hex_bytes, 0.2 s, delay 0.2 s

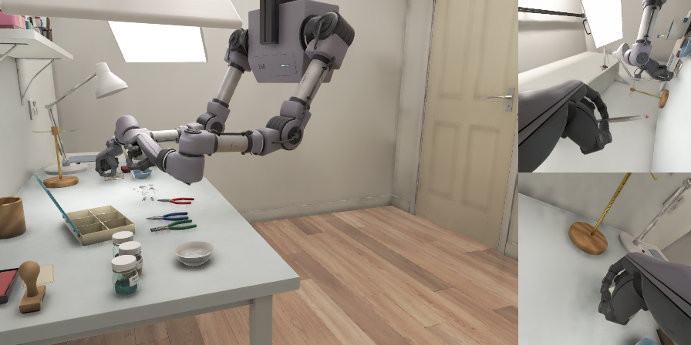R -575 350 1427, -2 100 0, -90 -2 44, 0, tips 16 42 107, 21 49 108, 5 45 65, -12 42 57, -28 40 52. L -375 210 1068, -93 36 12, 20 74 -64, 0, tips 16 -39 108, 21 -53 109, 5 -44 66, -12 -41 58, -27 -39 53. Base. Camera 1108, 0 23 97, 100 0 0

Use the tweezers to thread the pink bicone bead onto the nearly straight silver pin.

80A84F8068018089A9FF8800800800800800800800800800800800800800800800800800800800800800FFF800800800800800800800800800800800800800800800800800800
